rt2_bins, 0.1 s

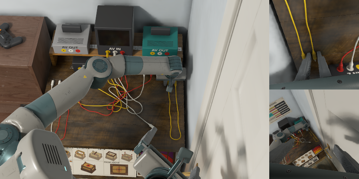R 304 -224 676, 66 30 -69, 5 -93 -36, 128. L 840 170 17, 24 21 -95, -66 75 0, 20. Base. Camera -41 -419 1527, 41 38 -83, 66 -75 -1

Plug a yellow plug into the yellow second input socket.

0 128 128 128 128 128 128 0 128 128 128 128 128 128 255 128 128 128
